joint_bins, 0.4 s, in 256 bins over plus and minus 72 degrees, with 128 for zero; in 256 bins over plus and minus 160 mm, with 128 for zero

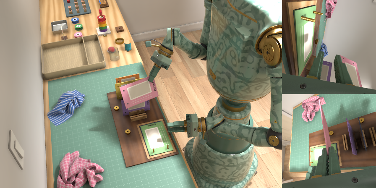R joints 7 -4 -25 131 37 -113 63, 421 -55 239, 61 32 -73, 9 -94 -33, 2. L joints 6 34 -66 97 -72 -59 42, 384 115 83, 96 -26 -8, 8 -2 100, 24. Torso joints 413. Base. Camera 678 912 1125, -15 -70 -70, -96 26 -5

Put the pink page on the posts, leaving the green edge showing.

125 132 149 126 166 136 123 0 146 146 120 141 114 155 138 55 128 128 128 128
